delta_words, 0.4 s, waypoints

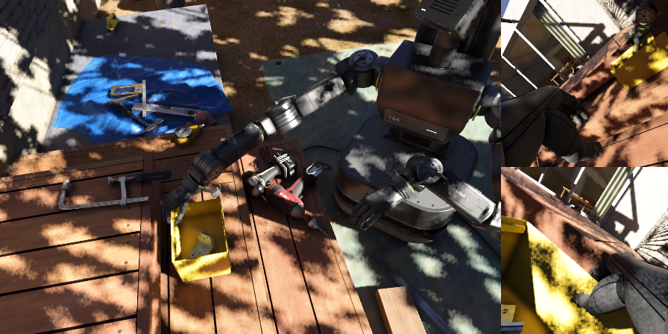R -280 900 621, -22 91 -34, -83 -36 -43, 0, tips 14 36 103, 17 48 106, 5 43 105, -11 40 102, -23 41 92. L 241 818 558, -40 89 -21, 79 45 42, 35, tips 13 -16 104, 18 -63 106, 3 -63 105, -10 -63 102, -23 -65 92. Camera 1135, -4 73 68, 100 6 0

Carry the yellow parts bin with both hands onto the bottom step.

R right 3 up 2 near 3 tipaway 0t502528483i499480490m499490495r500500500l500500500 L left 8 down 1 tipaway 0 close 1t500500500m500500500r500500500l500500500
